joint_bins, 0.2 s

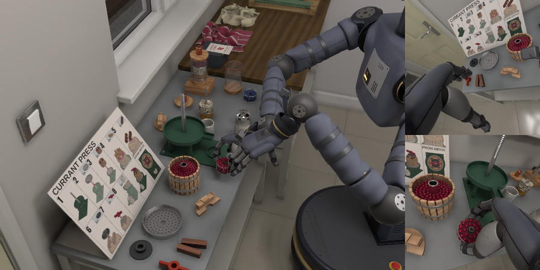R joints 68 -4 -86 72 26 -99 136, 601 78 71, 31 21 -93, 56 -83 0, 49, tips 15 13 124, 24 76 125, 7 78 125, -10 42 56, -22 42 51. L joints 58 53 -33 112 55 -97 37, 550 293 268, 0 0 -100, -100 0 0, 96, tips 15 12 123, 21 -106 124, 4 -106 125, -13 -107 122, -28 -104 102. Torso joints 609. Camera 747 1150 1129, -5 -75 -65, -100 8 -2

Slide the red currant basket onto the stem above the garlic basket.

143 141 122 151 146 121 134 90 128 128 128 128 128 128 128 128 128 128 128 128 128 128 128 128 128 128 128 128 128 128 255 128 128 128 128 128 128 128 128 128 128 128 128 128 128 128 128
